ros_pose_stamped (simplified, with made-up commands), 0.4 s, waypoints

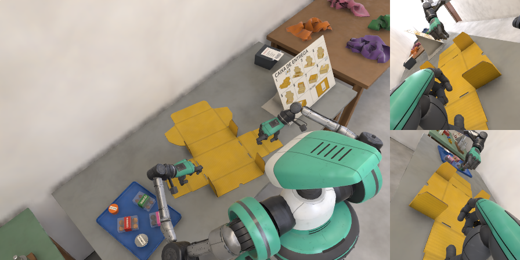R 454 -156 78, 1 23 -97, 8 97 23, 30, tips 16 16 107, 16 78 108, 6 44 74, -10 40 66, -21 39 59. L 457 232 77, 2 -23 -97, -6 97 -24, 30, tips 16 -16 107, 16 -78 107, 6 -43 74, -10 -40 66, -22 -39 60. Base. Camera -263 486 1378, 58 -23 -78, -46 -89 -7
right_pose: {position: {x: 0.4539, y: -0.1558, z: 0.0785}, orientation: {x: 0.042, y: 0.992, z: 0.115, w: 0.000}}
right_gripper: {position: 0.0303}
right_thumb: {thumb_x: 0.0156, thumb_y: 0.0156, thumb_z: 0.1072}
right_index: {index_x: 0.0162, index_y: 0.0780, index_z: 0.1077}
right_middle: {middle_x: 0.0062, middle_y: 0.0437, middle_z: 0.0744}
right_ring: {ring_x: -0.0098, ring_y: 0.0398, ring_z: 0.0660}
right_little: {little_x: -0.0212, little_y: 0.0393, little_z: 0.0594}
left_pose: {position: {x: 0.4575, y: 0.2316, z: 0.0773}, orientation: {x: -0.031, y: 0.993, z: -0.118, w: 0.005}}
left_gripper: {position: 0.0297}
left_thumb: {thumb_x: 0.0160, thumb_y: -0.0158, thumb_z: 0.1071}
left_index: {index_x: 0.0159, index_y: -0.0779, index_z: 0.1074}
left_middle: {middle_x: 0.0060, middle_y: -0.0431, middle_z: 0.0744}
left_ring: {ring_x: -0.0098, ring_y: -0.0401, ring_z: 0.0661}
left_little: {little_x: -0.0217, little_y: -0.0393, little_z: 0.0596}
base: {forward: 0.0000, left: 0.0000, turn_left: 0.000}

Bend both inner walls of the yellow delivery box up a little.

right_pose: {position: {x: 0.5137, y: -0.2326, z: 0.0431}, orientation: {x: 0.056, y: 0.996, z: 0.076, w: 0.001}}
right_gripper: {position: 0.0309}
right_thumb: {thumb_x: 0.0161, thumb_y: 0.0152, thumb_z: 0.1068}
right_index: {index_x: 0.0162, index_y: 0.0781, index_z: 0.1077}
right_middle: {middle_x: 0.0062, middle_y: 0.0436, middle_z: 0.0744}
right_ring: {ring_x: -0.0098, ring_y: 0.0402, ring_z: 0.0664}
right_little: {little_x: -0.0210, little_y: 0.0393, little_z: 0.0594}
left_pose: {position: {x: 0.5197, y: 0.3079, z: 0.0426}, orientation: {x: -0.045, y: 0.996, z: -0.076, w: 0.003}}
left_gripper: {position: 0.0301}
left_thumb: {thumb_x: 0.0161, thumb_y: -0.0158, thumb_z: 0.1072}
left_index: {index_x: 0.0164, index_y: -0.0784, index_z: 0.1080}
left_middle: {middle_x: 0.0068, middle_y: -0.0433, middle_z: 0.0739}
left_ring: {ring_x: -0.0098, ring_y: -0.0402, ring_z: 0.0661}
left_little: {little_x: -0.0213, little_y: -0.0393, little_z: 0.0590}
base: {forward: 0.0000, left: 0.0004, turn_left: 0.000}
